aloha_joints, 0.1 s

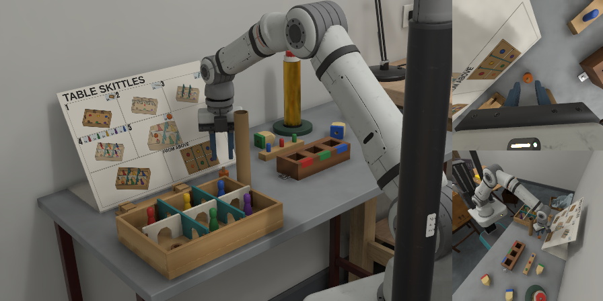R joints -12 41 77 0 62 33, 682 133 68, 1 0 -100, -36 -93 -1, 30. Torso joints 381. Camera -613 614 641, 87 -33 -38, -37 -93 -5
[-0.210, 0.707, 1.346, 0.001, 1.079, 0.573, 0.28, 0.381]

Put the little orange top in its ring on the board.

[-0.210, 0.737, 1.373, 0.001, 1.020, 0.573, 0.28, 0.381]
